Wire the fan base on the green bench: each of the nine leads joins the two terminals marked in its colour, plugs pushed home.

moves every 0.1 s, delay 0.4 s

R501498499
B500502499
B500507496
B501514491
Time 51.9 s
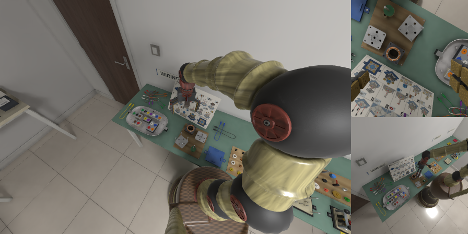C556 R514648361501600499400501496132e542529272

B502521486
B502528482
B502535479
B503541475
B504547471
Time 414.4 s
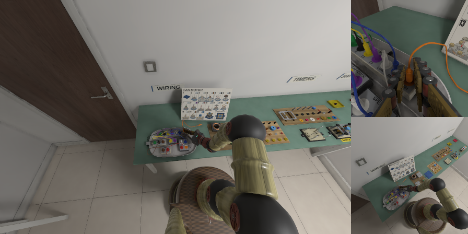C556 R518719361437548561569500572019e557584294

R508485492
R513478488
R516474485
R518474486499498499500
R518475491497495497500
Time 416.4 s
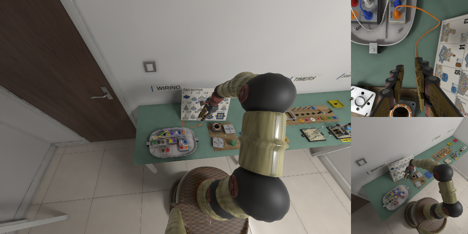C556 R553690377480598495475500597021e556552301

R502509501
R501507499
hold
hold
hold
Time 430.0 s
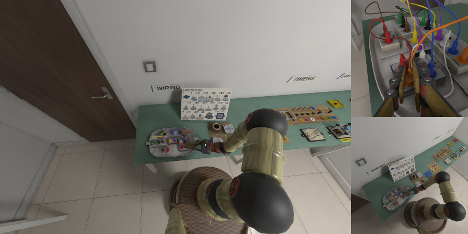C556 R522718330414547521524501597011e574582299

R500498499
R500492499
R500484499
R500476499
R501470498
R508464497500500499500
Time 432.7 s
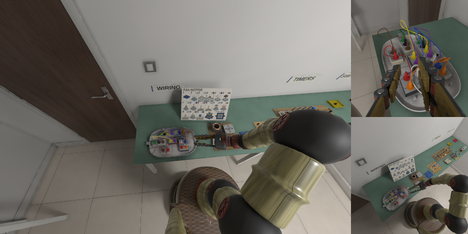C556 R537684326416550521524500597036e569554277

R500498499501500500539
R500499498500500500500
hold
R500499499
hold
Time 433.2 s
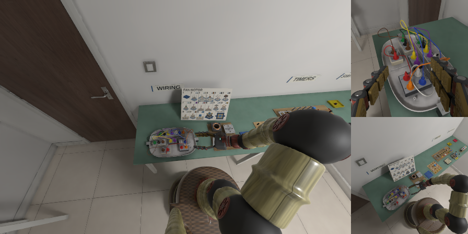C556 R537684327416550521524500597080e569554276

hold
hold
hold
hold
hold
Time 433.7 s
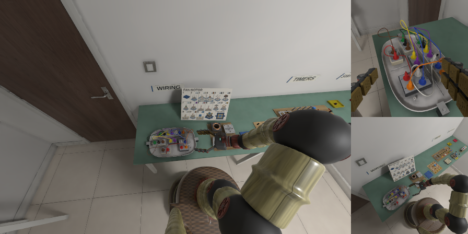C556 R537684326416550521524500597110e569554276

hold
hold
hold
hold
hold
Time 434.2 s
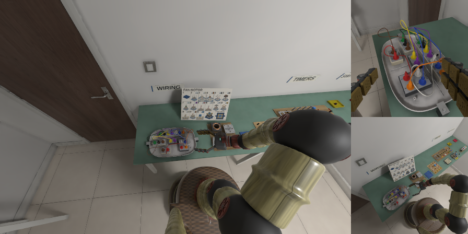C556 R537684326416550521524500597110e569554276

hold
hold
hold
hold
hold
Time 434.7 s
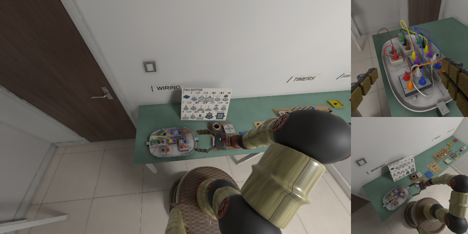C556 R537684326416550521524500597110e569554276

done
